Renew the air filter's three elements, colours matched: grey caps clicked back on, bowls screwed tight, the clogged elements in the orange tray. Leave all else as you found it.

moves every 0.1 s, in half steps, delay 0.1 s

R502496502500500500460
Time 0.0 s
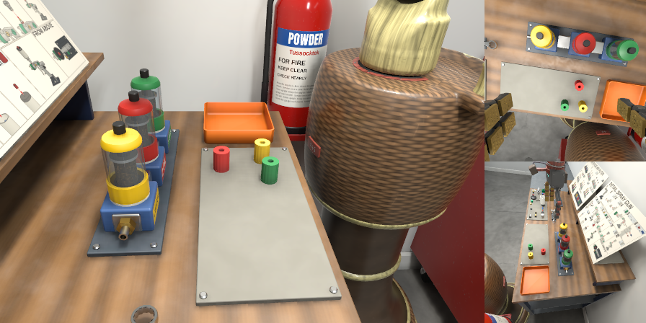C532 R477516376501600501473500596132e556406431

R496498499500510500460
R491502493498524502460
R484510486498534502500
R482514483500536500500
R482516483500536500460
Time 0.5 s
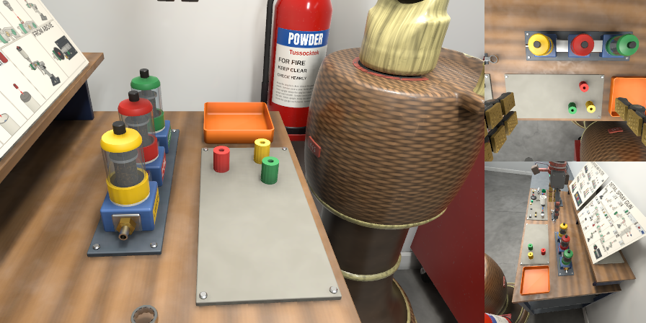C532 R474518373500600500491500600125e554407429

R482516483498536502460
R484518486498538502460
R484516488500538500464
R484520488500536500500
R484522486498536500500
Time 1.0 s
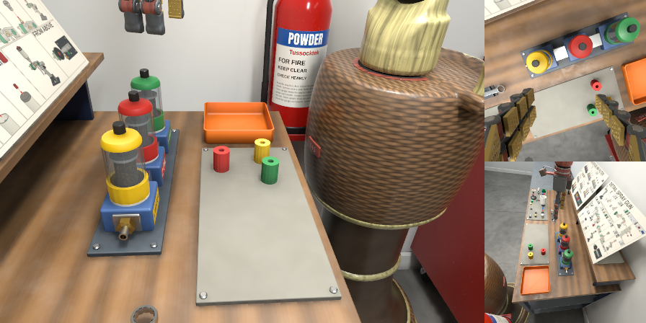C532 R469523369500600501525499597080e548410425

R486522486498536502500
R488520488500536502500
R488522488500536500500
R486522488498536500500
R486522488498538502500
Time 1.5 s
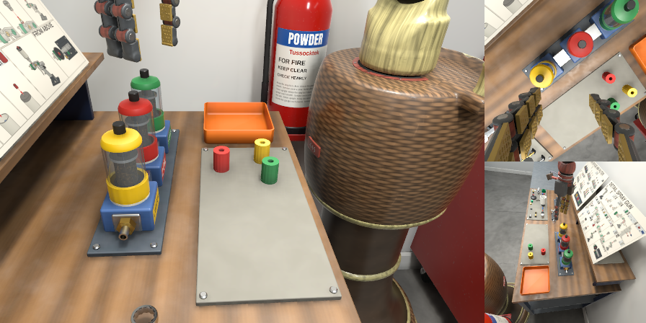C532 R465530365500600500555499583068e542413420

R487524490500538502500
R489524490500536500500
R488524488498536500500
R488524488498536500500
R487524490500536502500
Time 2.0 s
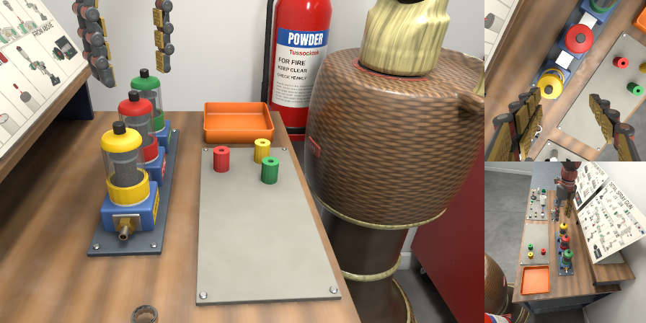C532 R461537361500600500580500560068e537417416

R489526490500538502500
R489524490498538500500
R489526490498536500500
R487524492500536500500
R489522492500536502500
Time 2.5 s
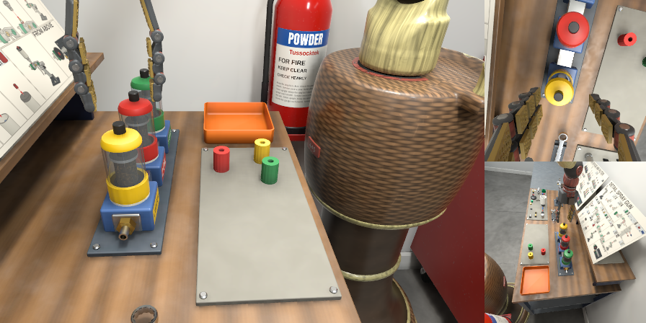C532 R457544358500600500595500530068e532421412

R493518493500538502500
R497510495498528500500
R500502500
hold
R501496504500500502500
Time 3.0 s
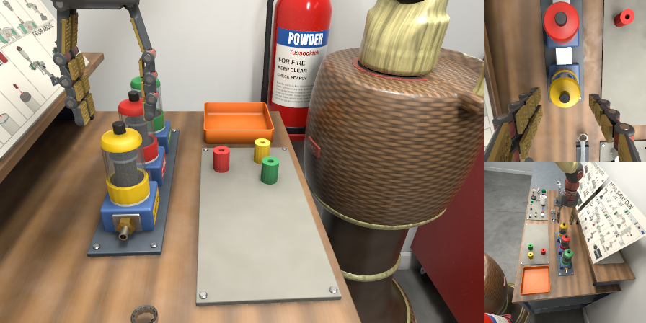C532 R456548356501600500600499508068e528424409

hold
hold
hold
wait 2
R503494505
R503492507
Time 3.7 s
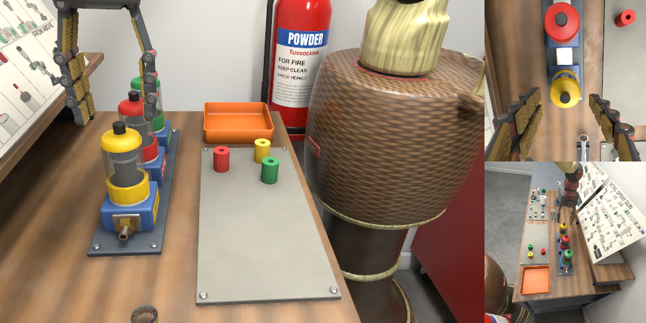C532 R456548356500600500600500508068e529424410

hold
hold
hold
R500508498
R501520496
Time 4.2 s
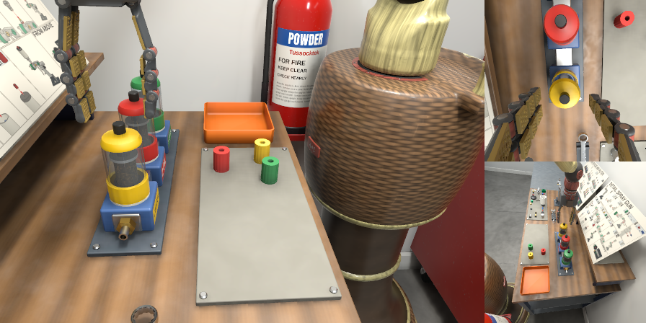C532 R456548356500600500600500508068e529424410

R500542498
R500554500500500500500
R502558502
R501550504
R501534504
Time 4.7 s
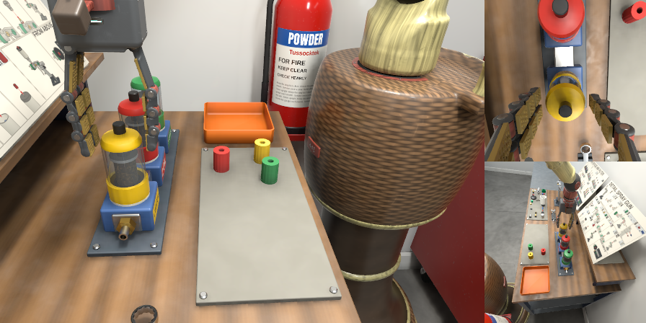C532 R455561355500600500600500508068e525429406

R503522505
R504508503
hold
R500496502
R500496502500500500474
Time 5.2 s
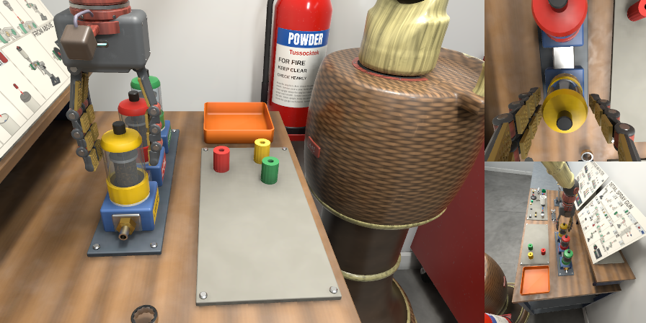C532 R456565356500600500600500508068e523431405

hold
R502496502
hold
hold
hold
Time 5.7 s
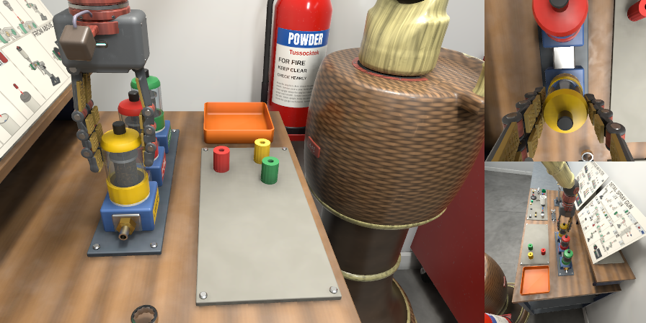C532 R456565356500600500600500508053e523431405

hold
hold
hold
hold
R502496502500456500500
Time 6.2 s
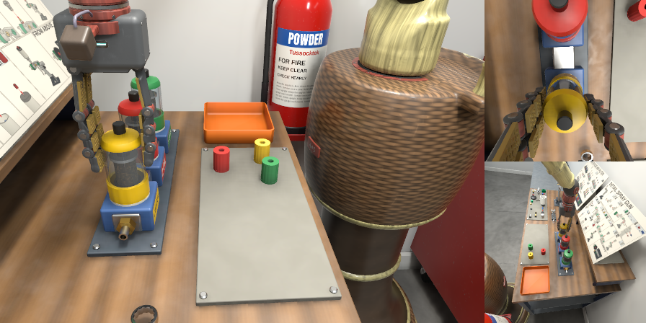C532 R456565355500600500600500508052e523431405

R501496504500412500500
R499496504500390500500
R499496504500390502500
R499496504500390502500
R498496502500390502500
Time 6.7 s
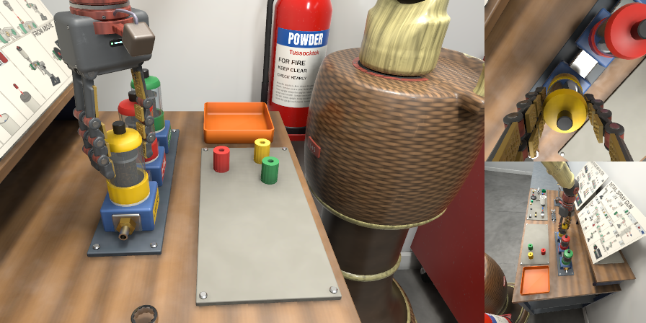C532 R456565356500600500563500577052e523431405

R498496502500390502500
R498496502500390502500
R496496501500390502500
R496496499500388502500
R496496499500388502500
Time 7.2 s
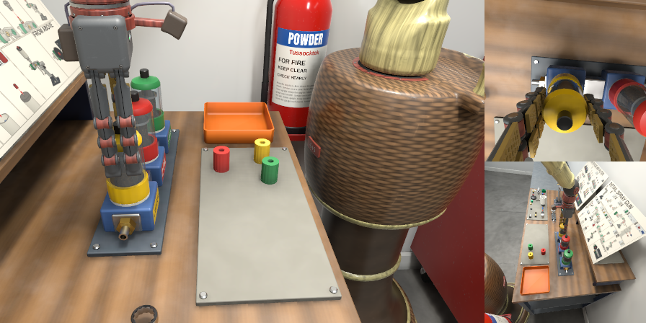C532 R456565356501600500469500595052e523431405

R496496499500390502500
R496496497500390502500
R498496498500390502500
R498496498500390502500
R499496496500390502500
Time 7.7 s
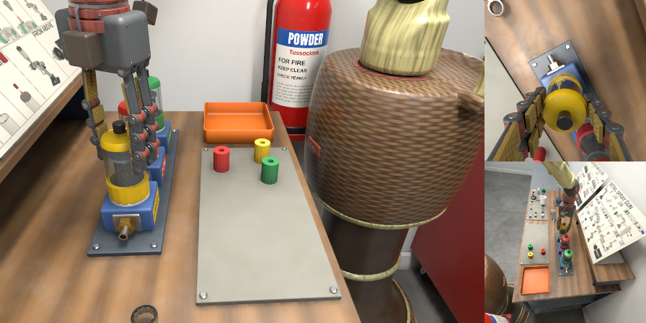C532 R455565356501600501403501525052e522431405

R499496496500390502500
R501496496498390502500
R501496496498390502500
R501496496498390502500
R503496496498388502500
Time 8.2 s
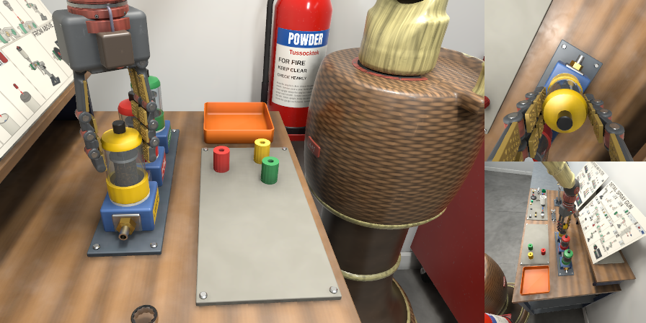C532 R455565356500600501426501433052e523432405

R503496496498388502500
R502496498498390500500
R504496499498398500510
R504498499498434500508
hold
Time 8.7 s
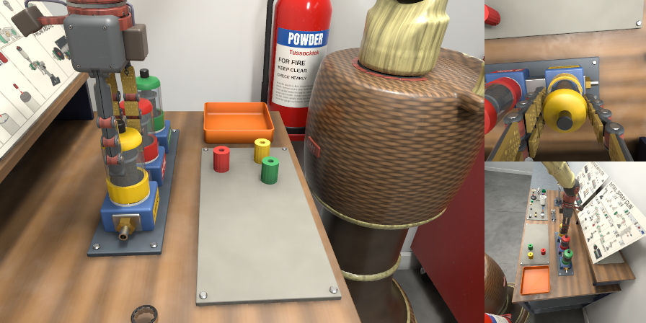C532 R455565356500600501512501401052e523431405

R504498499498496500500
hold
hold
R501496504500510500500
R501496506500546500500
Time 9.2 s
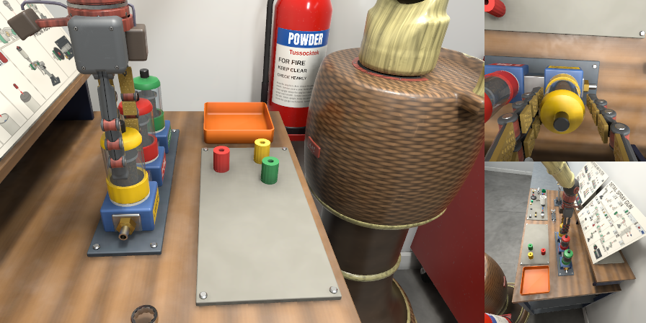C532 R455565355500600500517500401061e523431405

R501496504500588500500
R501496504498610500500
R502496502498614500500
R501498504500614500500
R500498502500612500500
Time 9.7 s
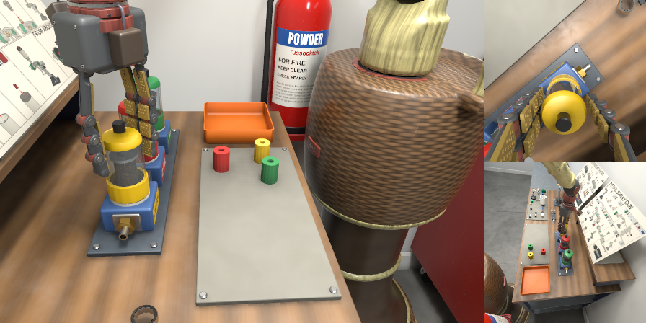C532 R455565355500600500438500421060e523431405

R500496502500612500500
R502496502500614500500
R501496504500614500500
R501496504498614500500
R501496504498612500500
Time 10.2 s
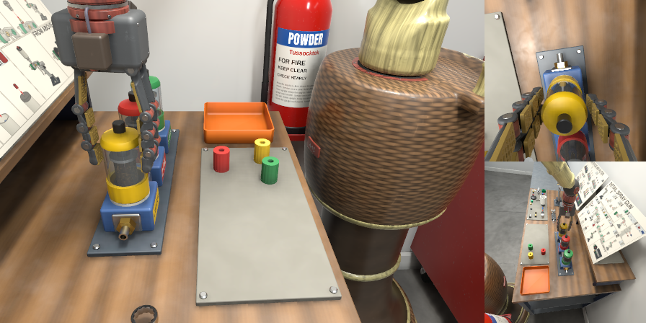C532 R455565355500600500401500512060e523431405

R503496505500612500500
R502496502500614500500
R502496502498614500500
R502496502498614500500
R504496503500614500500
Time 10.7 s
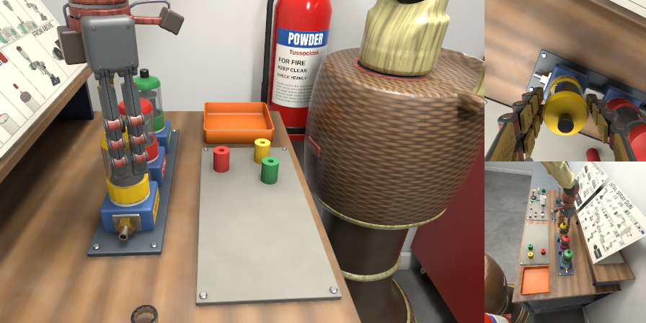C532 R455565356500600500459500591060e523431405

R504496503500612500500
R502496502498612500500
R502496502498614500500
R502496502498614500500
R502496502498614500500
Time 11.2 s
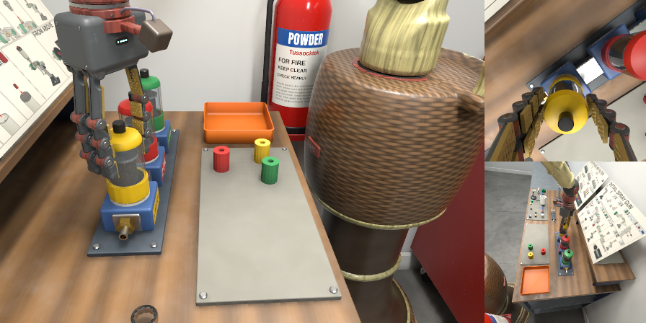C532 R455565356500600500557500582060e523431405

R502496502498612500500
R502496502500612498500
R502496502500614498500
R502496500500614500500
R502496500500606502500
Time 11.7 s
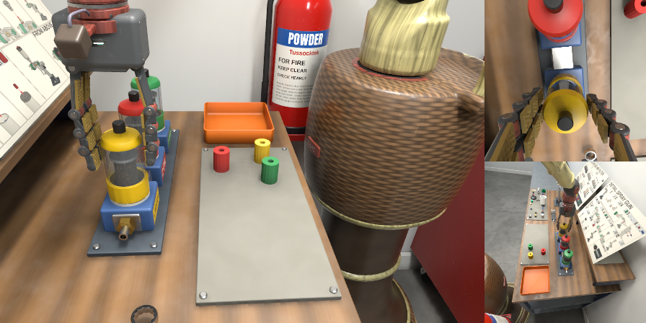C532 R455565356501600500600499493060e523432405

R502496502498568502500
R502496502498526500500
hold
R502496502500498500481
hold
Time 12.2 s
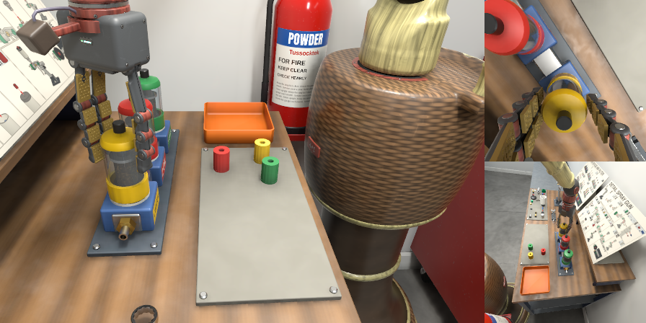C532 R455565355500600500589500454060e523432405

hold
hold
hold
R504498503
hold
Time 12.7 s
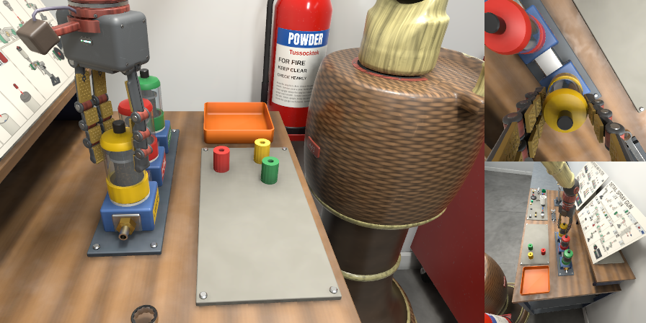C532 R455565355500600500589500455053e523431405

hold
hold
hold
R504498503500454500500
R504498503500410500500
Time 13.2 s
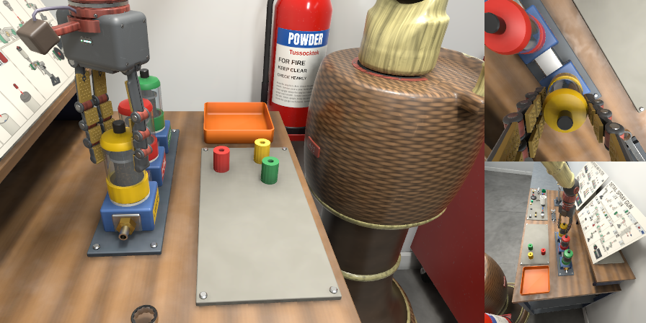C532 R455565355500600500590500457053e523431405

R502498502500388500500
R501498504502386500500
R501498504502386500500
R499498504500386502500
R499498504500386500500
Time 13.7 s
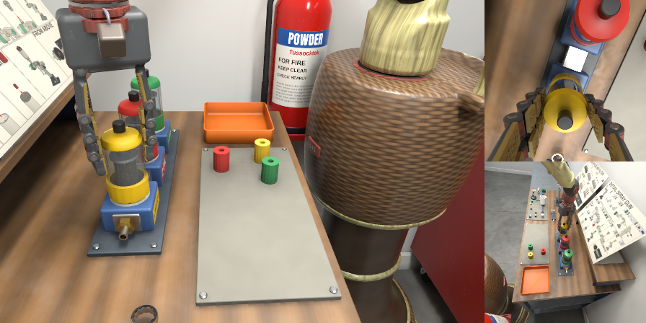C532 R456565355500600500584500554053e523432405

R497498504500388502500
R497498504500388502500
R498498502500386502500
R496498501500386502500
R496498501500386502500
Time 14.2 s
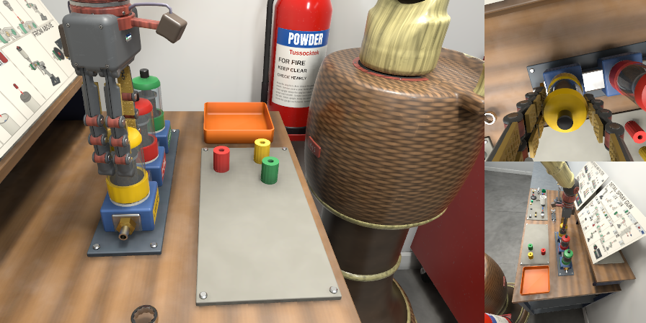C532 R456565356501600500498500600053e523432405

R496498499500386502500
R496498499500386502500
R496498497500386502500
R496498497500386502500
R496498497500386502500
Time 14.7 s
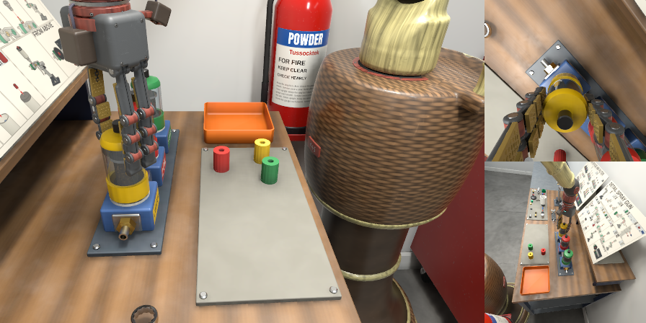C532 R456565356501600501413500550053e523432405

R497498495500388502500
R499498496498388502500
R499498496498386502500
R499498496498386502500
R501498496498386502500
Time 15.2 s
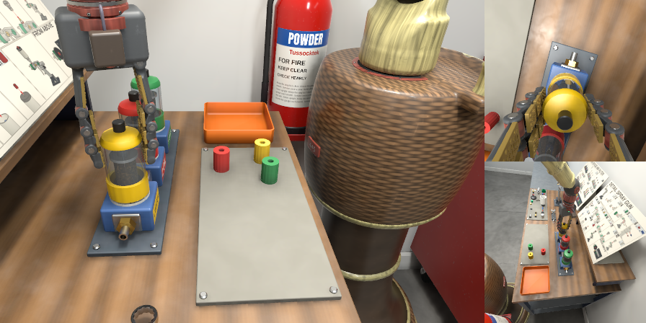C532 R455565356501600501413501451053e523432405

R501498496498386502500
R503498496498386502500
R503498496498386502500
R503498496498394500510
R504498499498432500508
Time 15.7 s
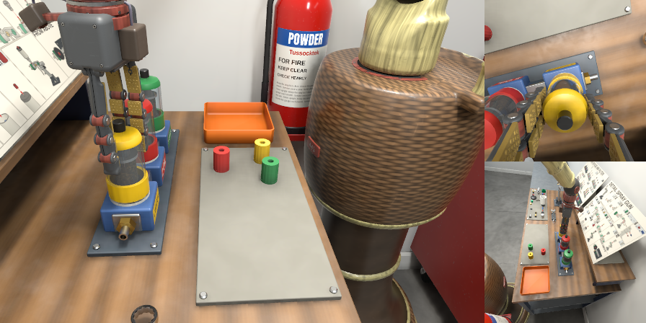C532 R455565356500600501505501400053e523432405

hold
hold
hold
R502496502
R499496504498508502500
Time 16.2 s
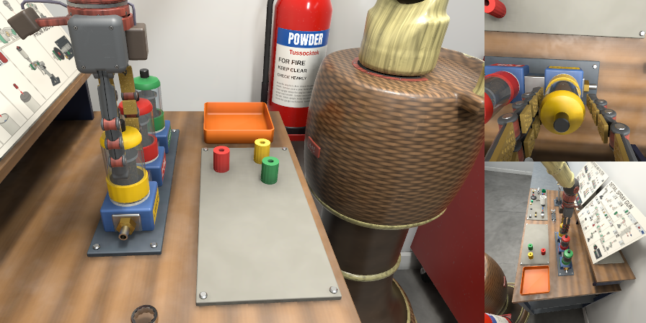C532 R456565355500600501517500401061e523432405

R499496504500546500500
R501496504500586500500
R502496502500608500500
R502496502498614500500
R500496502498614500500
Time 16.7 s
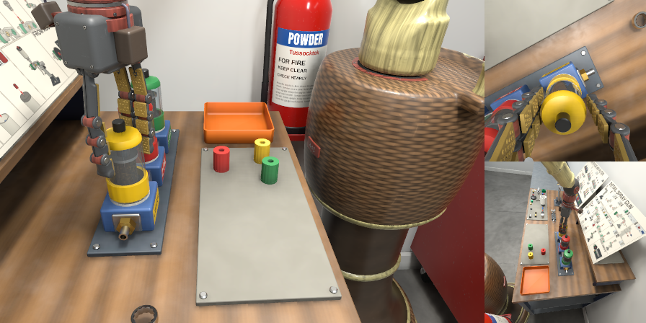C532 R455565355500600500456500410061e523432405

R499496504500614500500
R501496504500614500500
R502496502500614500500
R502496502500612500500
R502498502498612500500
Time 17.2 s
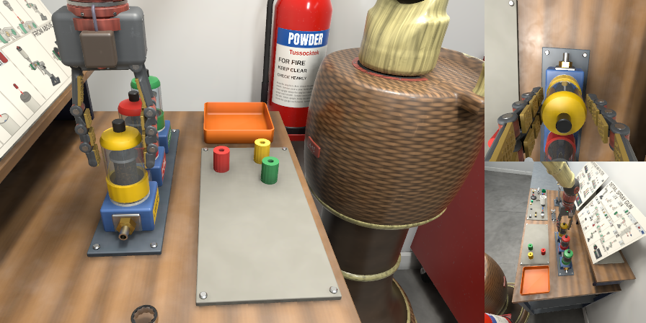C532 R455565355500600500400500492061e523432406

R501498504498614500500
R503496505500614500500
R503496505500614500500
R502496502498614500500
R502496502498612500500
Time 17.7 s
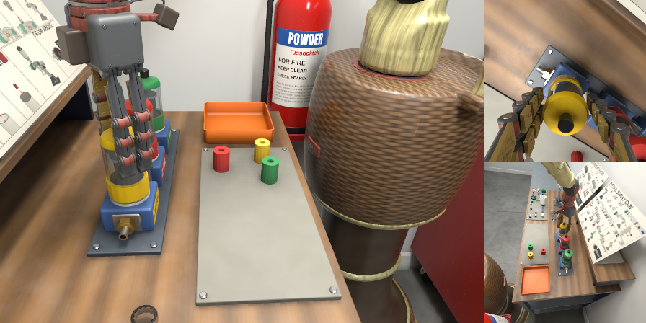C532 R455565356500600500442499581061e524432406

R502496502498612498500
R504496503500614498500
R501496504500614500500
R502496502500612500500
R504496503498612500500
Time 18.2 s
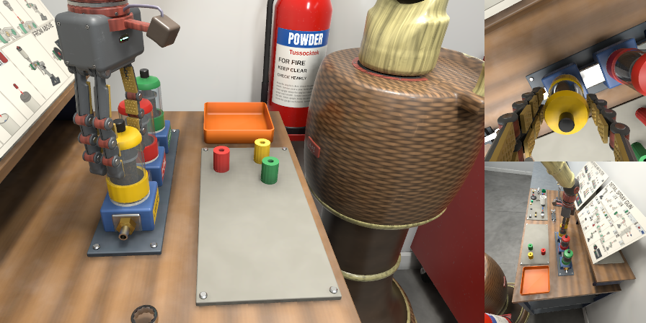C532 R455565356500600500539500592061e524432406

R504498503498614500500
R502496502500614500500
R502496502500614500500
R502496500500614500500
R502498500498614500500
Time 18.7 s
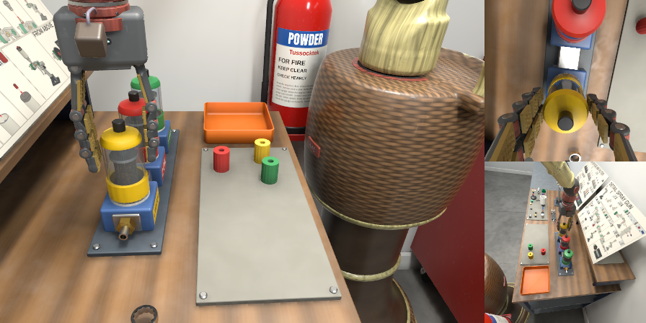C532 R455565356500600500599500514061e524432406

R502496502498606500500
R502496502500566500500
R502496502500526500500
hold
R502496502500498500481
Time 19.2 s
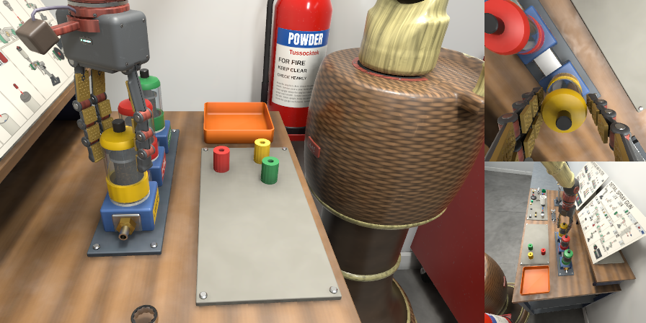C532 R456565355500600500589500454061e524432405

R501496504500498500500
hold
hold
hold
hold
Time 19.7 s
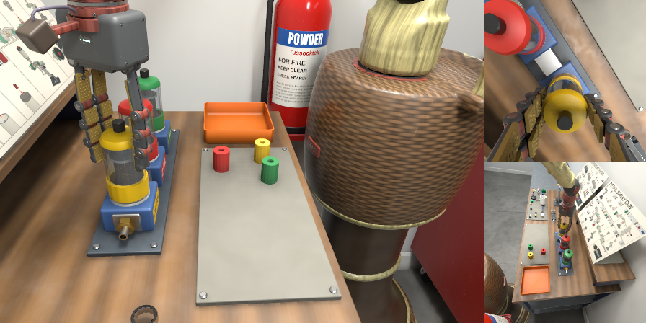C532 R455565355500600500589500455053e523432406

hold
hold
hold
hold
R502496502500454502500
R502496502500408502500
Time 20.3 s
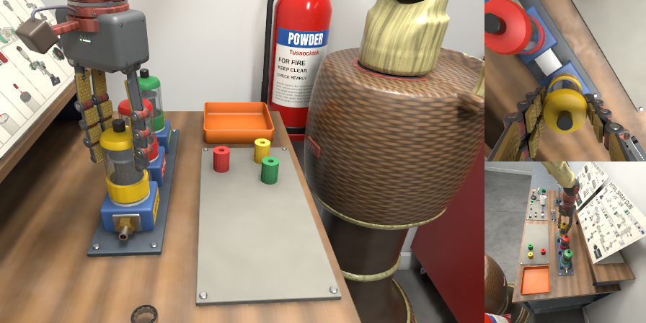C532 R455565355500600500589500455052e524432406

R502496502500388502500
R502496502500388502500
R500496502500386502500
R500496502500386502500
R500496502500386502500
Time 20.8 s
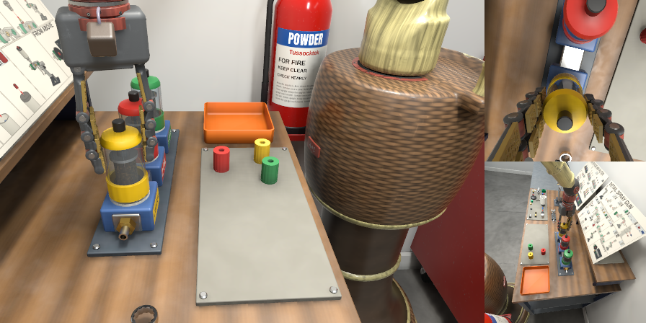C532 R456565356501600500590499544052e524432406

R498498502500386502500
R498498502500386502500
R498498502500388502500
R496498501500388502500
R496498499500386502500
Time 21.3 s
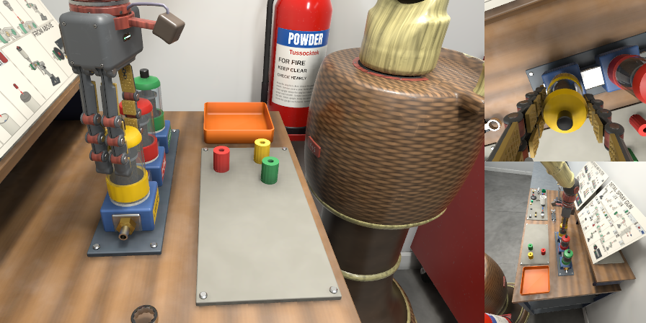C532 R456565356501600501498499600052e523432406

R496498499500386502500
R496498497500386502500
R496498497500386502500
R496498497500386502500
R497498495498386502500
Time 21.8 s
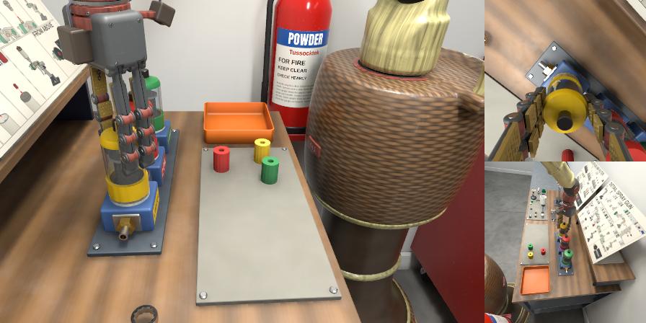C532 R456564356501600501419500558052e523432406

R499498496498386502500
R499498496498386502500
R499498496498388502500
R501498496498388502500
R501498496500386502500
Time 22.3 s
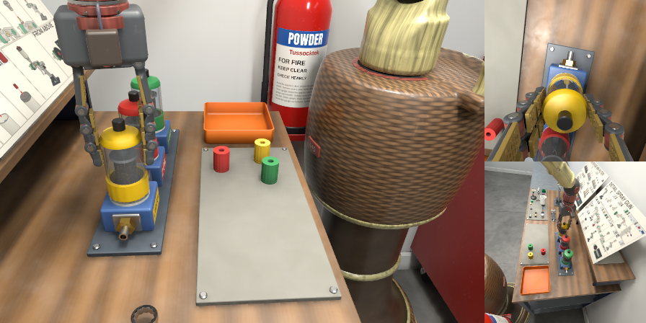C532 R455564356500600501408501461052e523432406

R503498496500386502500
R503498496498386500500
R503498496498386500500
R503498496500394500510
R504498499500432500508
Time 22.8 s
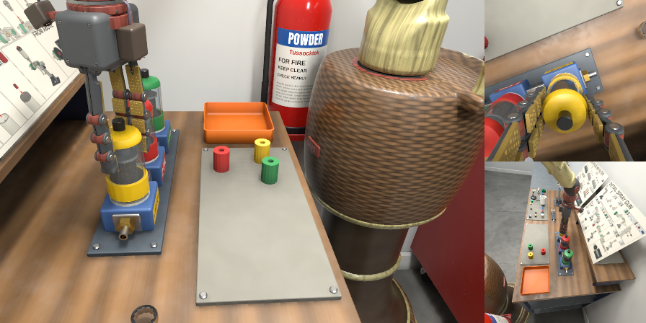C532 R455564356500600501487501401052e523432405

R504498499498474500500
hold
hold
hold
R501496504500508500500
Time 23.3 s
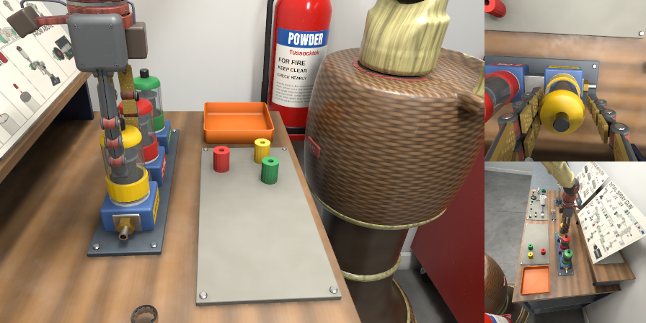C532 R455565355500600500517500401060e524432405

R499496504500546500500
R500496502500588500500
R502496502500610500500
R502496502500612500500
R501496504498612500500
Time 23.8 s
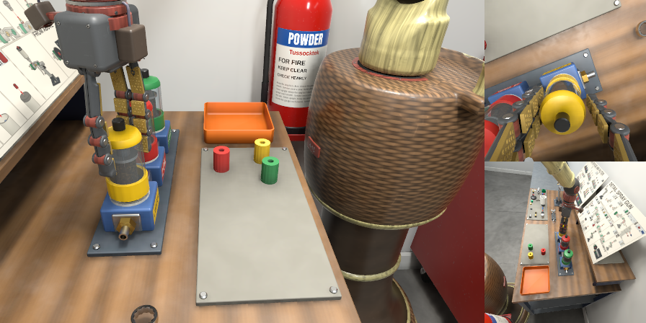C532 R455564355500600500465501406060e524432405

R499496504498614500500
R501496504500614500500
R502496502500614500500
R502498502500614500500
R501496504500614500500
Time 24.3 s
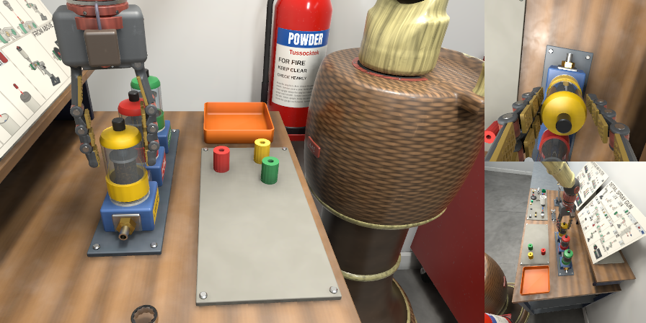C532 R455564355500600500402500481060e524432406

R501496504500612500500
R502496502500612500500
R504496503498614500500
R502496502498614500500
R501496504498614500500
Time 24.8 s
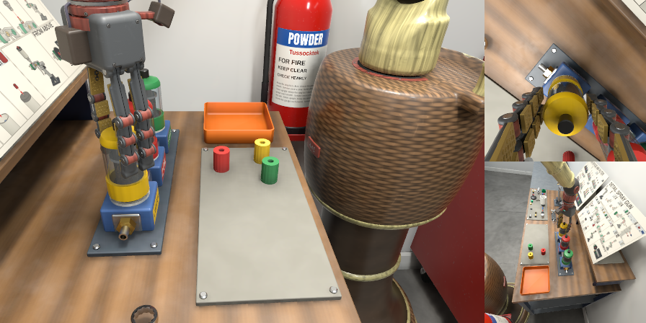C532 R455564355500600500433500575060e524432406

R501496504500612500500
R504496503500612500500
R504496503498614500500
R504496503498614500500
R502496502498614498500
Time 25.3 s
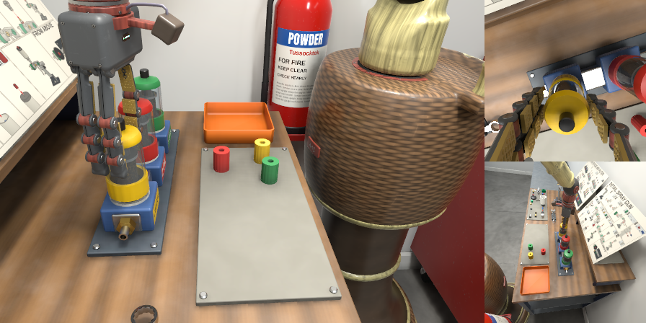C532 R455564355500600500530500596060e524432406

R502496502498612498500
R502498502500612500500
R502496502500614500500
R502496500500614500500
R502496500500614500500
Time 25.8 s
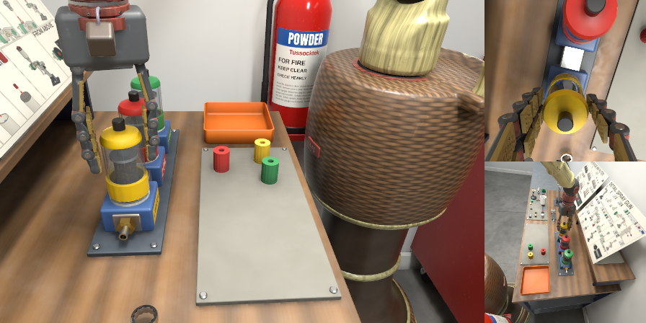C532 R456564355500600500599500514060e524432406

R502496502500606500500
R502496502498568500500
hold
hold
R500496502500500502481
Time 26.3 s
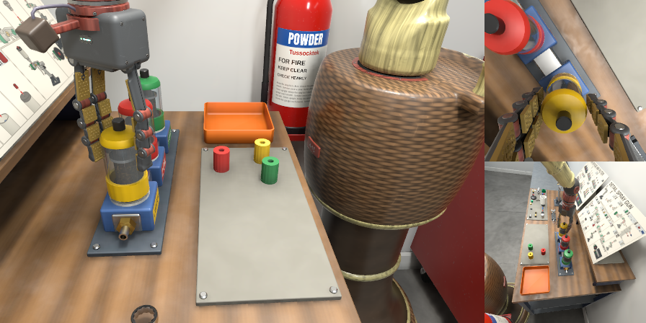C532 R456564355501600500589499454060e524432406

hold
hold
hold
hold
hold
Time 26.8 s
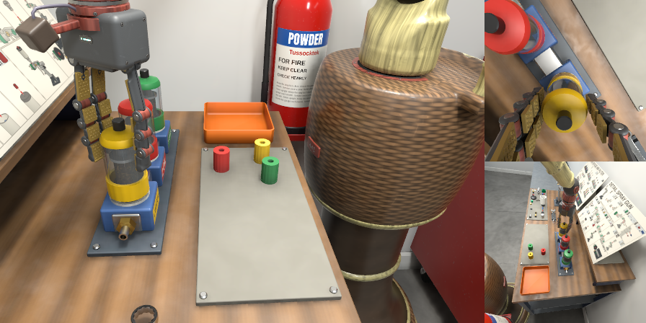C532 R455564355500600500589500454056e524432406

hold
hold
hold
hold
R504496503500454500500
